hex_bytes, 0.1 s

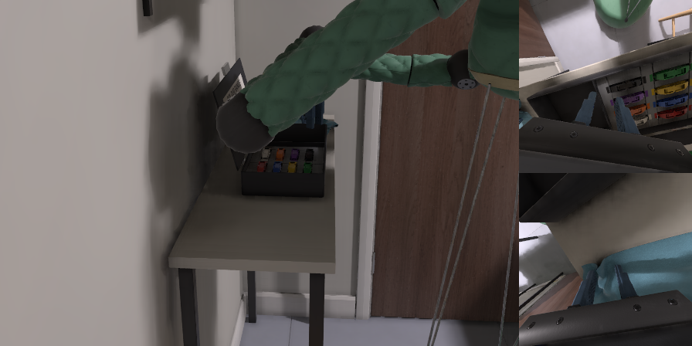R 154 561 1921, 20 98 -7, -92 21 33, 34. L 139 470 1618, 0 100 0, -60 0 -80, 34. Base. Camera 593, -1 35 94, 100 2 0

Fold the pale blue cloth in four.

7EE7DF79F7C381888EB0C800800800800800800B17800800800
